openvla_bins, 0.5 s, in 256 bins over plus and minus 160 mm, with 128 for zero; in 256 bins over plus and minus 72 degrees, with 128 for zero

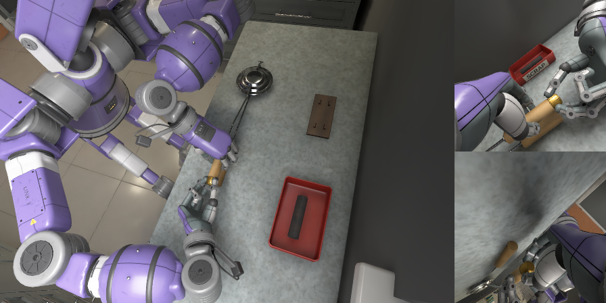R -41 76 610, 32 -86 38, -67 7 74, 14, tips 14 31 124, 24 60 125, 6 59 124, -10 42 56. L -22 27 625, 15 45 88, -90 -30 31, 18, tips 14 -28 124, 21 -62 126, 4 -61 125, -13 -60 121. Base. Camera 633, -16 -44 -89

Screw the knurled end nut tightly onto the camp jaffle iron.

128 128 128 132 118 132 1 128 128 128 127 127 127 128 128 128 128 129 128 128 128 128 128 128 128 10 128 128 128 128 128 128 128 128 128 128 128 128 128 128 128
